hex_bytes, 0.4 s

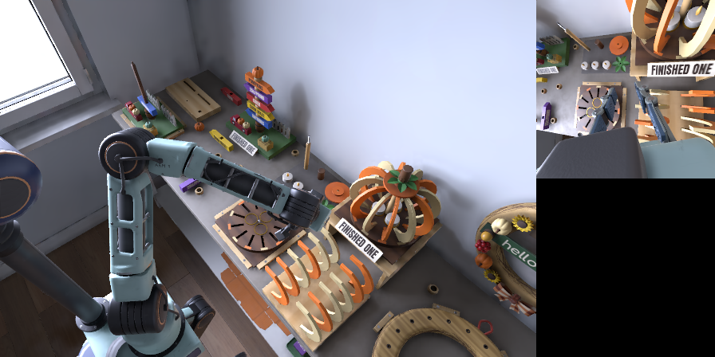R 119 831 537, 23 84 49, 83 10 -56, 42. Base. Camera 1053, -1 78 62, 100 1 0

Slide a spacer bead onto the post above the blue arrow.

702C035C589075582CB22800800800
